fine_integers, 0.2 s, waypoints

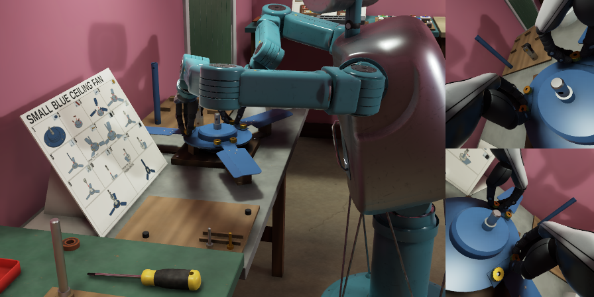R 501 -88 77, 0 1 -100, 99 -17 0, 11, tips 15 33 124, 23 60 125, 6 58 124. L 607 15 76, 0 1 -100, -62 79 1, 10, tips 15 -35 124, 23 -60 125, 6 -60 124. Base. Camera 146 1512 616, 22 -91 -36, -97 -23 -2
50086,-8759,7741,-23946,-20205,-72,1054,1530,3349,12359,2343,5982,12486,551,5825,12377,60712,1469,7645,-10211,29675,108,1042,1518,-3492,12387,2306,-6037,12480,601,-6031,12444,0,0,0

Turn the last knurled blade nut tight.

50175,-8753,7808,-29580,-10583,-23,0,1830,5549,11559,2143,4868,12077,551,5125,12076,60833,1392,7754,682,31380,35,0,1703,-5477,11611,2192,-5216,12233,585,-5178,12062,9,-1,1
